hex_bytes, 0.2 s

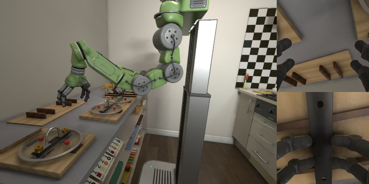R -191 325 1327, -1 100 0, 97 1 -25, 25, tips 19 -22 130, 18 19 130, -18 20 130, -18 -21 130. L -320 194 643, -28 94 20, -57 0 -82, 96, tips 18 56 146, 18 -56 146, -18 -55 147, -18 56 147. Base. Camera 344, 1 22 98, 100 -3 0

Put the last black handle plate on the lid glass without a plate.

7FF7FF79F800800800EC880081A8008007E67F38007E67F38008197F38008008008008008003D9800800800800800800800800800800800800800800800
